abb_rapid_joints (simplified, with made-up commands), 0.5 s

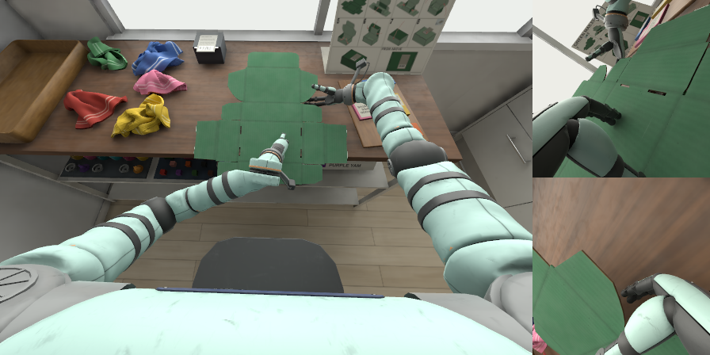R joints 63 24 -10 32 112 -82 95, 689 -141 832, 11 99 6, 34 2 -94, 81, tips 13 -11 103, 18 89 104, 3 90 105. L joints 39 16 -55 107 14 -90 76, 477 -32 773, 32 1 -95, -89 35 -30, 81, tips 12 10 103, 18 -89 104, 4 -90 105. Torso joints 197. Base. Head 2 55. Camera 155 1 1294, 41 2 -91, 3 -100 -1
T_ROB_R: MoveAbsJ [62.7,24.4,-10.1,31.9,111.9,-81.8,95.2], v10, fine, tool0;
T_ROB_R: g_MoveTo 80.6;
T_ROB_R: Set_thumb [12.7,-10.7,103.2];
T_ROB_R: Set_index [17.7,88.9,104.3];
T_ROB_R: Set_middle [3.5,89.7,105.5];
T_ROB_L: MoveAbsJ [39.2,16.0,-54.9,107.2,14.0,-90.0,75.5], v10, fine, tool0;
T_ROB_L: g_MoveTo 80.6;
T_ROB_L: Set_thumb [12.4,10.4,103.2];
T_ROB_L: Set_index [17.8,-89.1,104.2];
T_ROB_L: Set_middle [3.6,-90.3,105.1];
Set_torso [197.4];
Set_base [0.0,0.0,0.0];
Set_head [1.6,55.4];

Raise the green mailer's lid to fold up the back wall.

T_ROB_R: MoveAbsJ [67.9,20.2,-10.6,23.9,110.8,-81.2,91.3], v100, fine, tool0;
T_ROB_R: Set_thumb [12.6,-10.3,103.3];
T_ROB_R: Set_index [17.6,89.4,104.1];
T_ROB_R: Set_middle [3.7,89.2,105.3];
T_ROB_L: MoveAbsJ [41.1,15.1,-51.0,105.2,25.4,-93.4,73.8], v40, fine, tool0;
T_ROB_L: Set_thumb [13.3,10.7,103.2];
T_ROB_L: Set_index [17.8,-89.0,104.3];
T_ROB_L: Set_middle [3.6,-89.2,105.1];
Set_base [-0.1,0.0,0.0];
